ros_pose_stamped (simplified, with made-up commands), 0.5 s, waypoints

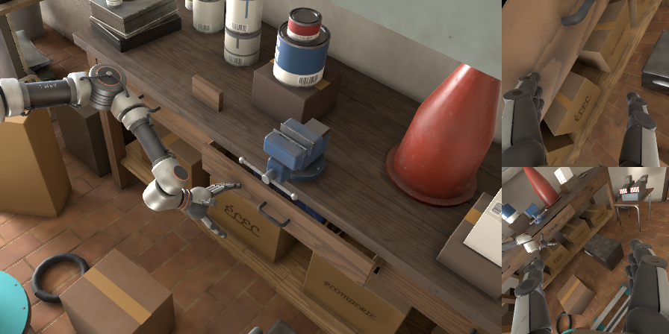R 609 -55 253, 43 82 -37, 72 -56 -41, 126, tips 0 -75 145, 23 74 147, 0 74 147, -23 74 147. L 530 722 -5, 41 71 -56, 43 -70 -57, 126, tips 0 76 145, 23 -75 147, 0 -75 146, -23 -75 146. Camera 1127 57 1138, -42 54 -73, 74 67 7
right_pose: {position: {x: 0.6088, y: -0.0552, z: 0.2526}, orientation: {x: -0.786, y: -0.258, z: -0.402, w: 0.391}}
right_gripper: {position: 0.1261}
right_thumb: {thumb_x: 0.0000, thumb_y: -0.0753, thumb_z: 0.1451}
right_index: {index_x: 0.0230, index_y: 0.0736, index_z: 0.1467}
right_middle: {middle_x: 0.0000, middle_y: 0.0736, middle_z: 0.1467}
right_ring: {ring_x: -0.0230, ring_y: 0.0736, ring_z: 0.1467}
left_pose: {position: {x: 0.5298, y: 0.7217, z: -0.0053}, orientation: {x: -0.876, y: -0.124, z: -0.288, w: 0.367}}
left_gripper: {position: 0.1261}
left_thumb: {thumb_x: 0.0000, thumb_y: 0.0757, thumb_z: 0.1449}
left_index: {index_x: 0.0230, index_y: -0.0746, index_z: 0.1466}
left_middle: {middle_x: 0.0000, middle_y: -0.0748, middle_z: 0.1465}
left_ring: {ring_x: -0.0230, ring_y: -0.0753, ring_z: 0.1459}

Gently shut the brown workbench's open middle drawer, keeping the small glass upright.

right_pose: {position: {x: 0.6087, y: -0.0545, z: 0.2526}, orientation: {x: -0.787, y: -0.258, z: -0.402, w: 0.391}}
left_pose: {position: {x: 0.5304, y: 0.7757, z: -0.0058}, orientation: {x: -0.871, y: -0.130, z: -0.294, w: 0.371}}
left_index: {index_x: 0.0230, index_y: -0.0784, index_z: 0.1443}
left_middle: {middle_x: 0.0000, middle_y: -0.0794, middle_z: 0.1445}
left_ring: {ring_x: -0.0230, ring_y: -0.0774, ring_z: 0.1450}
